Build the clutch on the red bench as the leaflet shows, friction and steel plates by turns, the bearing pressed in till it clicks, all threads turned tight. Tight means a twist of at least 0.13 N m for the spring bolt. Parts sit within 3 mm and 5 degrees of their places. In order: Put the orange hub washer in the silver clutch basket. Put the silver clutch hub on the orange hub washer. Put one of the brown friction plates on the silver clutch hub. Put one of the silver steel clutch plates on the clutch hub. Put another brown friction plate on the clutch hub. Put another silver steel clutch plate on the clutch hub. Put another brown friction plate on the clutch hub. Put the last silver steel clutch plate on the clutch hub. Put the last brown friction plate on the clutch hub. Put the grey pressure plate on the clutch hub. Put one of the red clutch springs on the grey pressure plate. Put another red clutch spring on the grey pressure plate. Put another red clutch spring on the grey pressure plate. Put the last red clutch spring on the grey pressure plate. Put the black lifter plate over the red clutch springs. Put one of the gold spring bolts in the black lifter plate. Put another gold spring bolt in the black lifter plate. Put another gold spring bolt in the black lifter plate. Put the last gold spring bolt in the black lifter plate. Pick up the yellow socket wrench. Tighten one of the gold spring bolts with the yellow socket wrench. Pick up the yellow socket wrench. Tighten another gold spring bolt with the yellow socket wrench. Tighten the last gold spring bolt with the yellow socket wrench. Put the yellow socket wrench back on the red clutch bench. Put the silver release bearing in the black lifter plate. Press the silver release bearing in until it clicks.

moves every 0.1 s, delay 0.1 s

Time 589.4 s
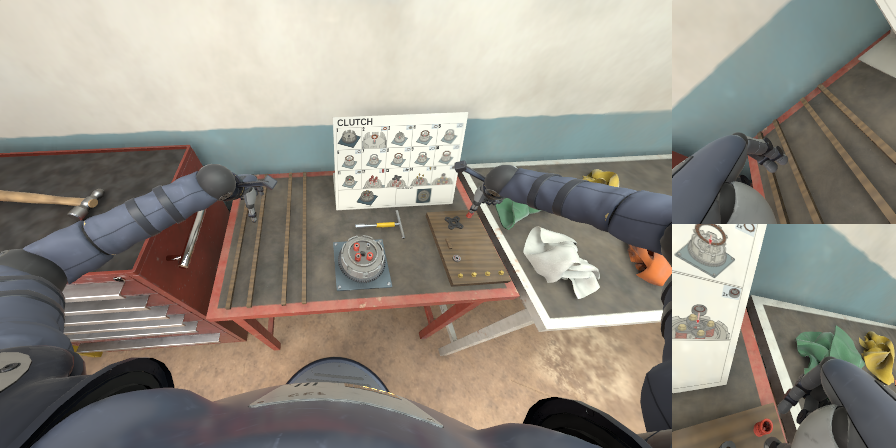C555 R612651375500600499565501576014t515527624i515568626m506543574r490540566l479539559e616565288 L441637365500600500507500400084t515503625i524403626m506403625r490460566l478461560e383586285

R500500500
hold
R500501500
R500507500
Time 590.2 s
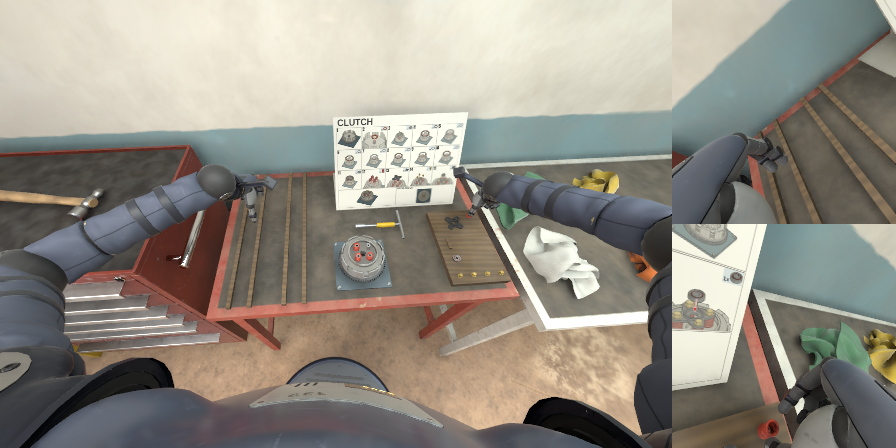C555 R612657375500600500565500576014t515527624i515568626m506543574r490540566l479539559e615568289 L441637365500600500507500400084t515503625i524403626m506403625r490460566l478461560e383586285

R500509499
R500505500
hold
hold
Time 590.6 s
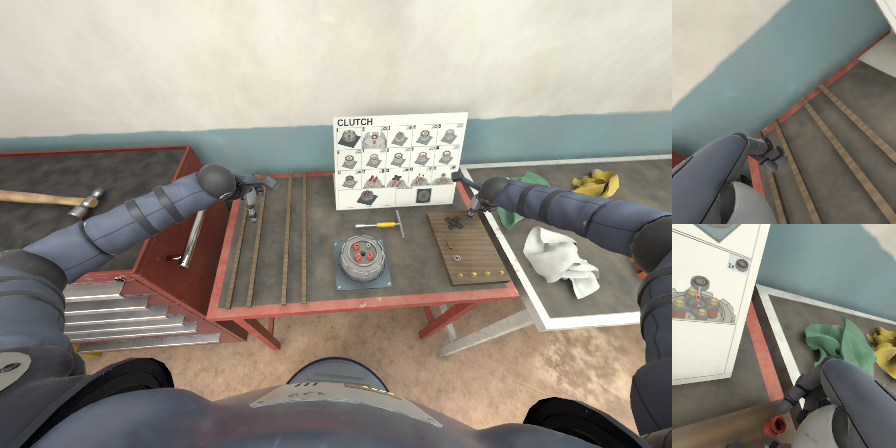C555 R613659376500600500565500576014t515527624i515568626m506543574r490540566l479539559e614570289 L441637365500600500507500400084t515503625i524403626m506403625r490460566l478461560e383586285

hold
Rt500504501i500494500
hold
Rt500504500i500493499
Rt500506500i501493500
hold
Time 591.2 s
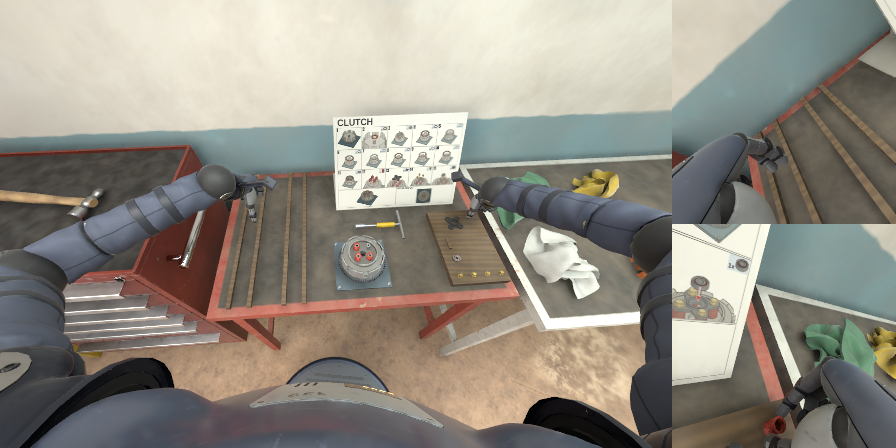C555 R612659376500600500565500576006t515531625i515561625m506543574r490540566l479539559e614570289 L441637365500600500507500400084t515503625i524403626m506403625r490460566l478461560e383586285

Rt500501499i500499499
Rt501505498i501495498m500500499r500500499
Rt501510496i501491496m501500497r500500497l500500497
Rt501512496i501489496
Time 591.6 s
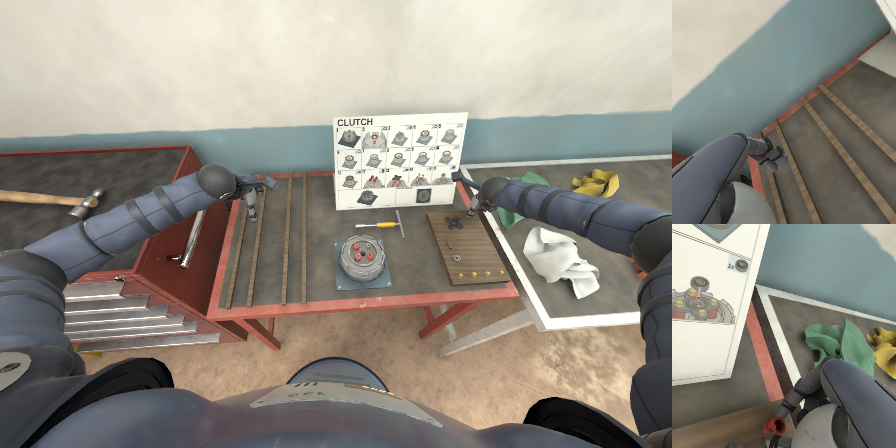C555 R613659376500600500565500576005t515532624i516560625m506543573r490540565l479539559e614570289 L441637365500600500507500400084t515503625i524403626m506403625r490460566l478461560e383586285

Rt501511497m500500497r500500497
Ri502489497m500500497r500500497l501501498
Rm500500497l501501498
Rt501511497m500500497r500500497l501501498
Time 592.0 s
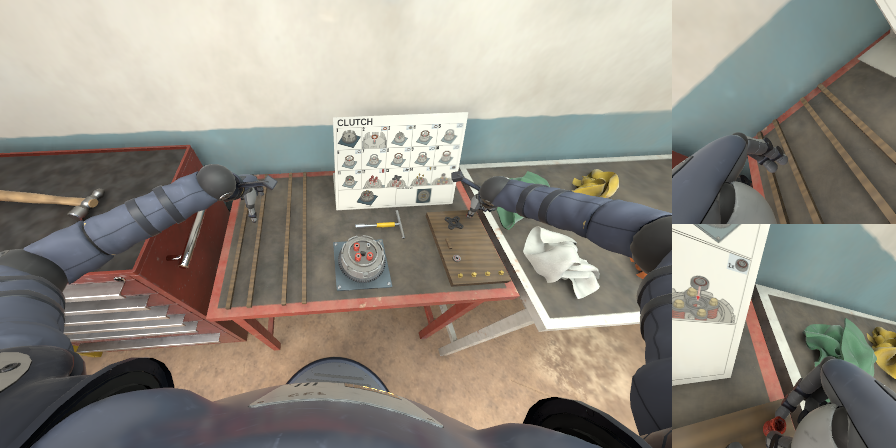C555 R613659376500600500565500576004t515532624i516559625m506544569r490540561l479540555e614570289 L441637365500600500507500400084t515503625i524403626m506403625r490460566l478461560e383586285

Rm500500497l500500498
Rm500500497r500501497l500500498
R500496500
R500490500m500500497r500501498l500501498
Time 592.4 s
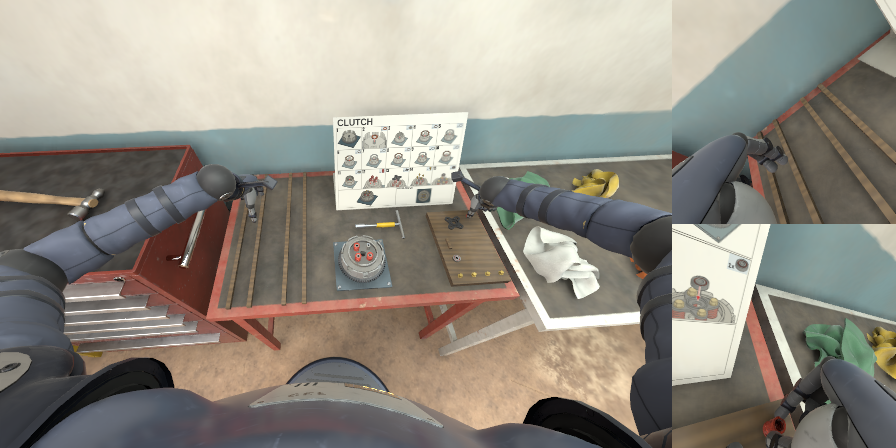C555 R612659376500600500565500576004t515532624i516559626m507544566r490541558l479540553e614569289 L441637365500600500507500400084t515503625i524403626m506403625r490460566l478461560e383586285

R499485499
R497483498
R492480496m500501499r499501499l500501499e506486498
R481477492
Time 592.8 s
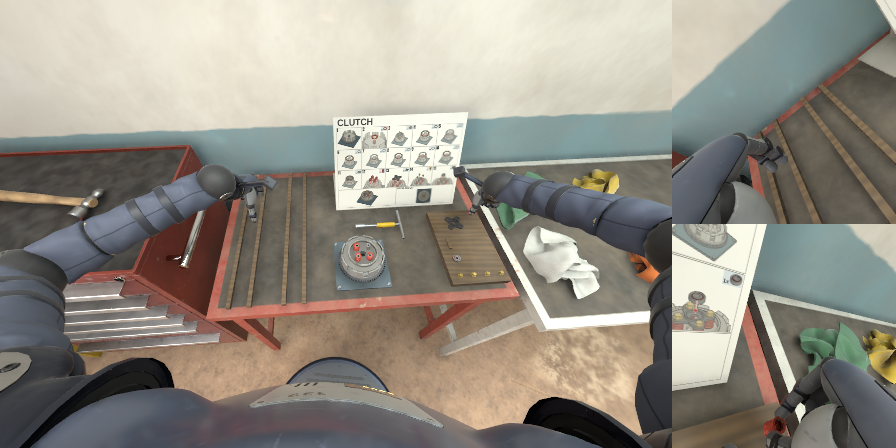C555 R612653375500600500565500576004t515532624i516559626m507544563r490541557l478541551e617565288 L441637365500600500507500400084t515503625i524403626m506403625r490460566l478461560e383586285

R471473488
R463471484
R457474482
R453482481e497490505
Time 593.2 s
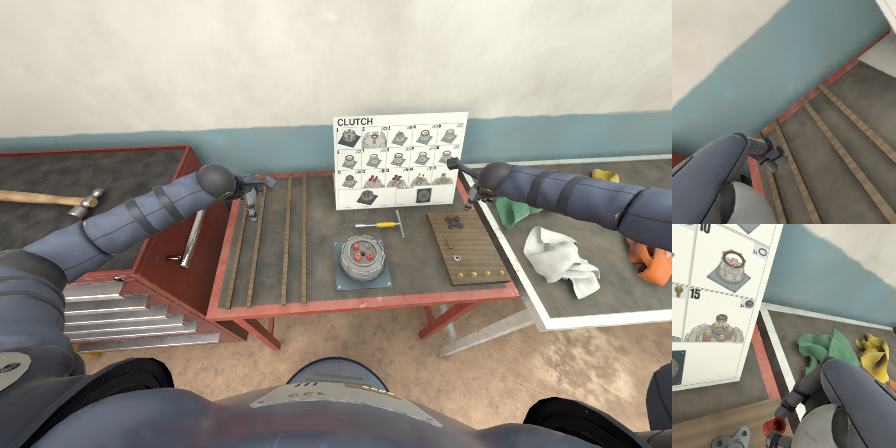C555 R598641369500600500565500576004t515532624i516559626m507545563r490542556l478542551e619560286 L441637365500600500507500400084t515503625i524403626m506403625r490460566l478461560e383586285

R450491480
R449497479
R449501478
R449501479e482505517
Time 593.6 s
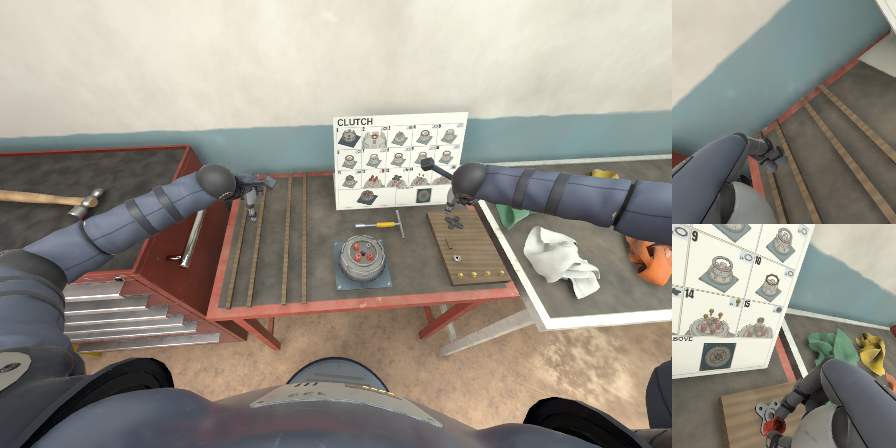C555 R578637361500600500565500576004t515532624i516559626m507545563r490542556l478542551e615559290 L441637365500600500507500400084t515503625i524403626m506403625r490460566l478461560e383586285

R449501479e479505519
R449501478e476506520
R449502478e474507520
R449501479e471508520
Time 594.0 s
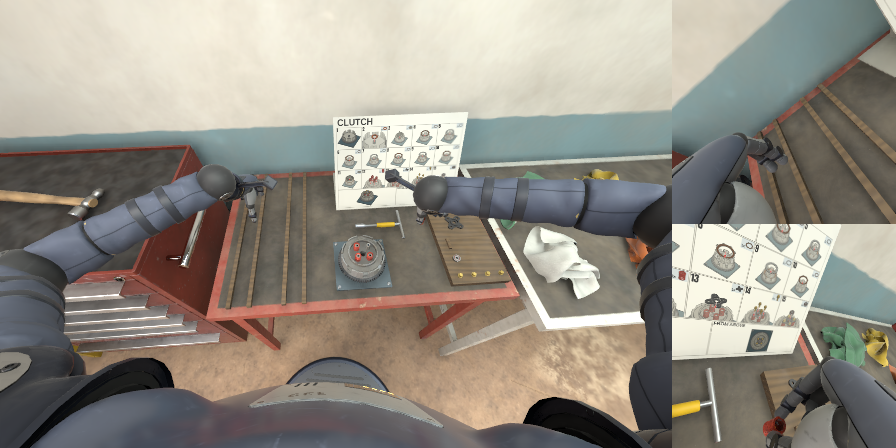C555 R556638351500600500565500576004t515532624i516559626m507545563r490542556l478542551e605562298 L441637365500600500507500400084t515503625i524403626m506403625r490460566l478461560e383586285

R450501479e467509520
R451500480
R456501482t502511497i501489496r500501500
R465503485
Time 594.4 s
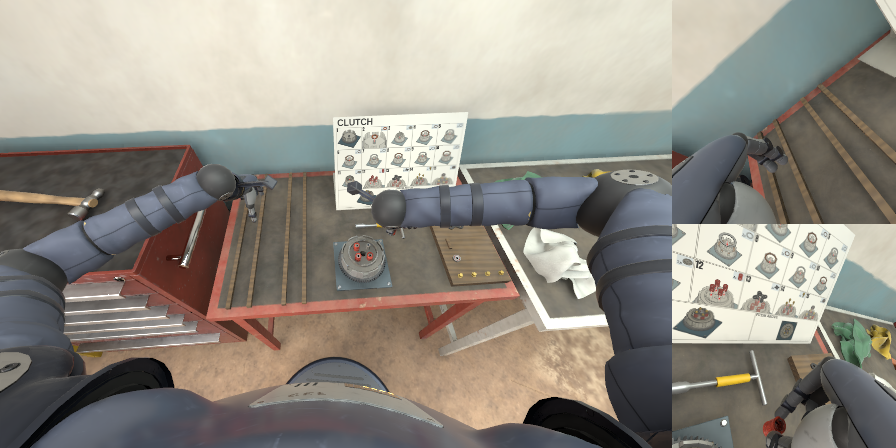C555 R535638343500600500565500576004t515532624i516559626m507545563r490542556l478542551e591566306 L441637365500600500507500400084t515503625i524403626m506403625r490460566l478461560e383586285

R473504488
R478504491e480505507
R485503494
R493502497
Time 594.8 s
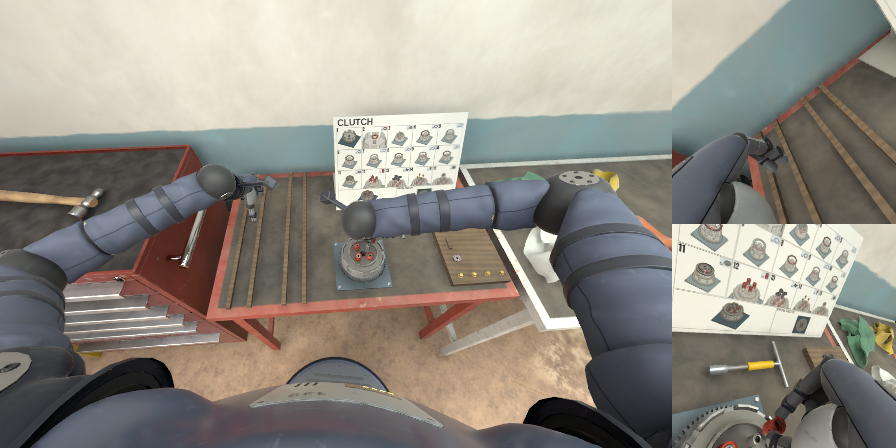C555 R523640338500600500565500576004t516532624i516559625m507545563r490543556l478542551e583569309 L441637365500600500507500400084t515503625i524403626m506403625r490460566l478461560e383586285

hold
hold
hold
hold
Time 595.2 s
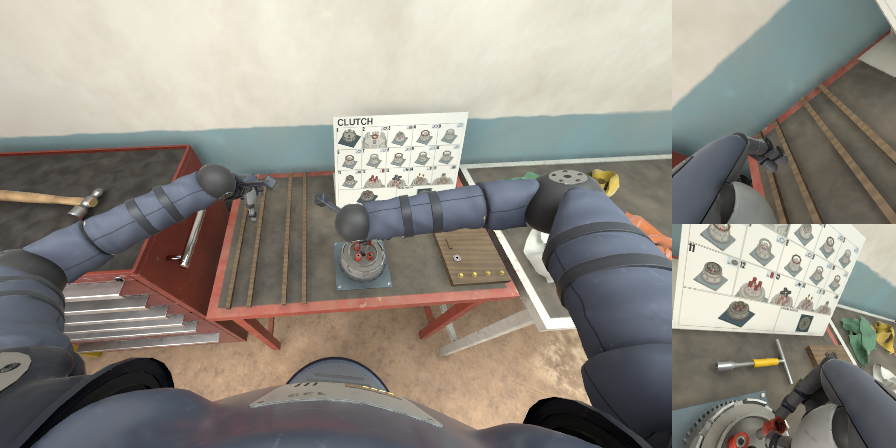C555 R522640337500600500565500576004t516532624i516559625m507545563r490543556l478542551e582569309 L441637365500600500507500400084t515503625i524403626m506403625r490460566l478461560e383586285

R501502500499500501500
R501505500
R501506499499500501500
R501506499
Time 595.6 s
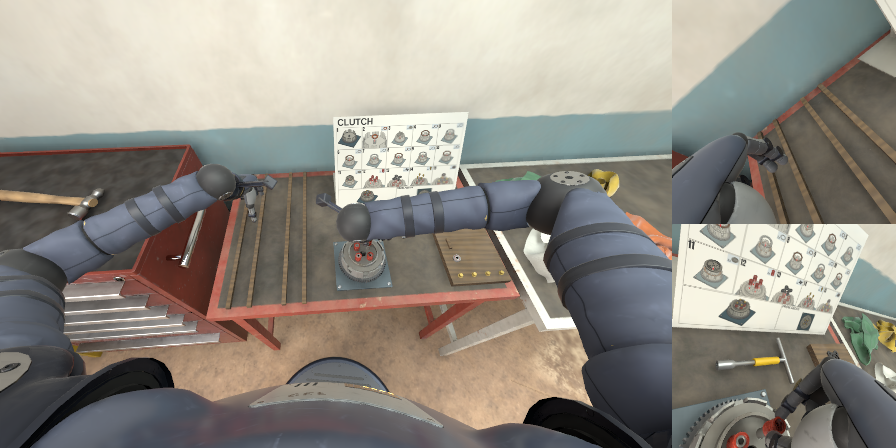C555 R523641337499600499565502576004t516532624i516559625m507545563r490543556l478542551e583570308 L441637365500600500507500400084t515503625i524403626m506403625r490460566l478461560e383586285

R500507500
R500509500
R500509500
R500508500
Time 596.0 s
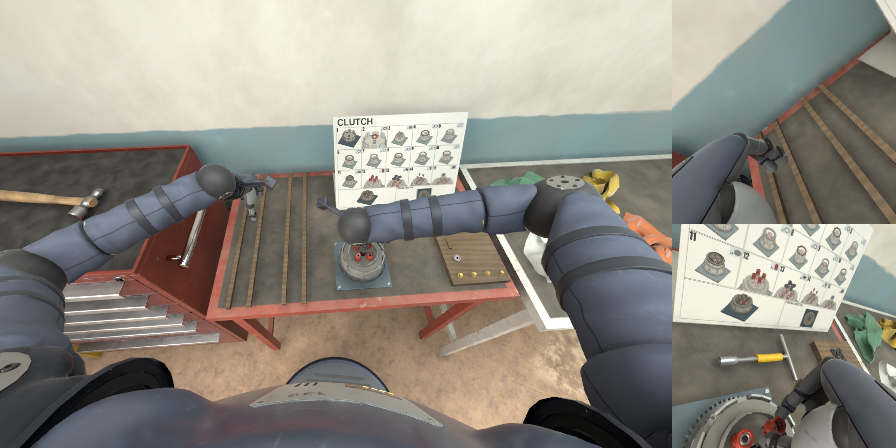C555 R523645337499600498565502576004t516532624i516559625m507545563r490543556l478542551e583572308 L441637365500600500507500400084t515503625i524403626m506403625r490460566l478461560e383586285

R500505500
hold
hold
Rt500508498i501492497
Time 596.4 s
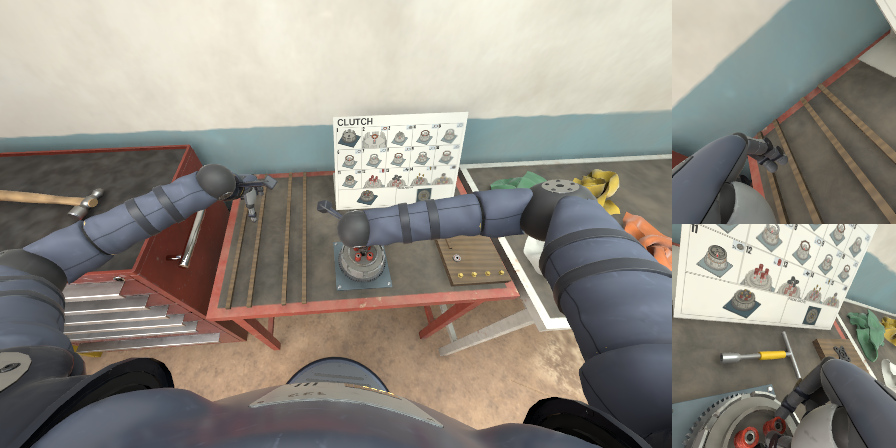C555 R523646337499600498565502576004t516532624i516559625m507545563r490543556l478542551e583573308 L441637365500600500507500400084t515503625i524403626m506403625r490460566l478461560e383586285

Rt500503499i500497499
Rt500499500i500501500
Rt500498500i500502500
Rt500497500i499504500
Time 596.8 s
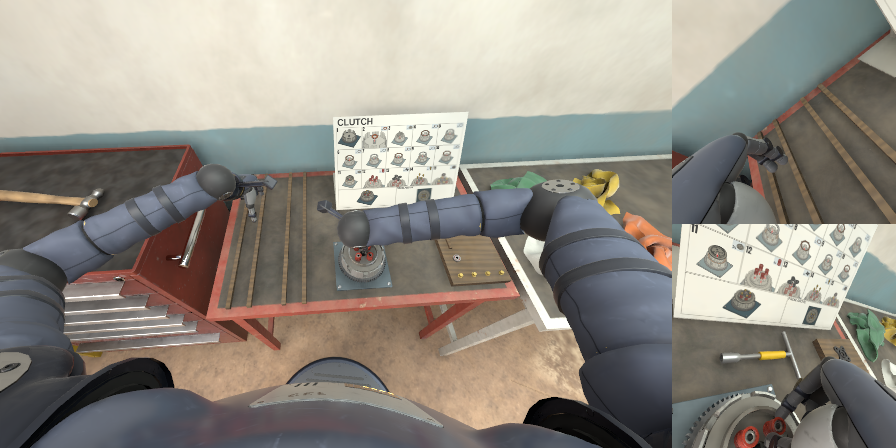C555 R523646337499600498565502576007t515530624i516560625m507545563r490543556l478542551e583573308 L441637365500600500507500400084t515503625i524403626m506403625r490460566l478461560e383586285

R500500500t500496500i499505500
Rt500496500i499508500m500499505r500499502l500498503
Rt500498500i499509501m500499504r500498506l500499503
Ri499509501m500499508r500498506l501498505
